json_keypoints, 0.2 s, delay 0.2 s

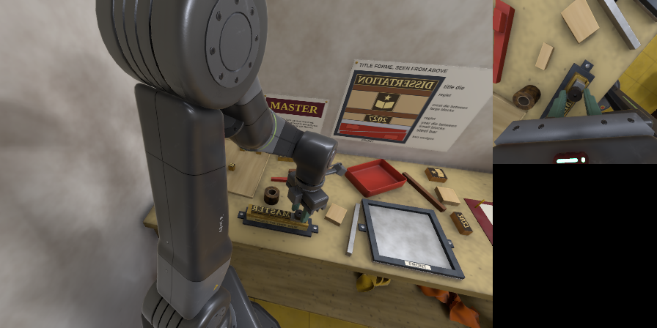R 158 -345 70, 0 0 -100, -100 5 0, 33. Camera -97 -40 604, 65 -34 -68, -46 -89 0
{"arm": {"points": [158.7, -344.6, 190.3, 184.8, -345.8, 70.2, 132.0, -343.3, 70.3]}}

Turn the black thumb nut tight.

{"arm": {"points": [158.5, -345.3, 190.7, 174.7, -324.5, 70.7, 142.0, -366.0, 70.7]}}
